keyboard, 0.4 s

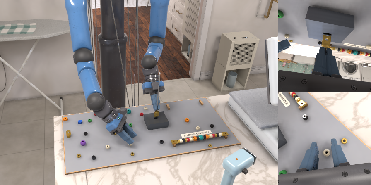R -3 867 912, 68 71 -19, -27 0 -96, 32. L 111 820 1072, 18 71 -68, 97 0 25, 4. Base. Camera 921, 2 57 82, 100 -3 0

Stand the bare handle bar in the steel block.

L> d1 f4 s2 x4
